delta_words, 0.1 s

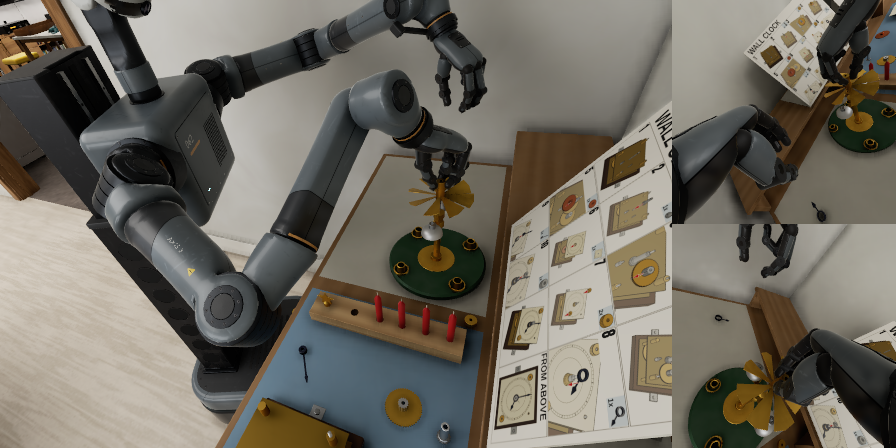R 136 400 544, 3 100 1, 93 -3 36, 5, tips 17 36 123, 24 56 125, 6 59 125, -14 43 56. L 213 345 746, 0 100 -2, -62 2 78, 29, tips 17 -24 124, 26 -69 124, 6 -70 124, -13 -40 67. Base. Camera 629, -9 66 75, 99 14 0

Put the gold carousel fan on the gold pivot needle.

R right 0 tipaway 0 close 5t500501500m500499500r500500500 L left 42 down 16 near 22 cw 6 close 9t500495500i500504500m500504500r500500499 B500500500
